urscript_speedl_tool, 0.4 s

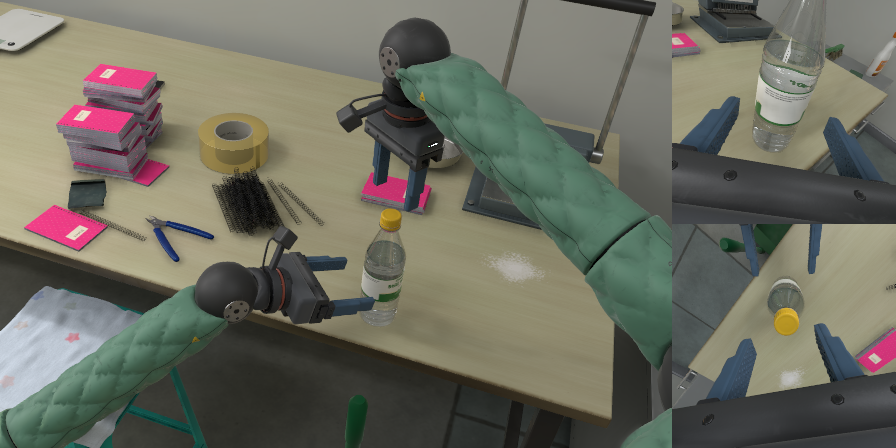R 121 588 793, 0 100 0, -58 0 81, 60. L 70 759 770, 88 26 41, 42 0 -91, 86. Camera 854, 4 64 77, 100 -6 0

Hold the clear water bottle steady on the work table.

speedl(in_tool([0.000, 0.002, 0.000, 0.01, 0.01, 1.90]), a=5) # right
rq_move(116) # right
speedl(in_tool([-0.002, -0.002, 0.146, 0.00, 0.00, 0.00]), a=5) # left
rq_move(56) # left
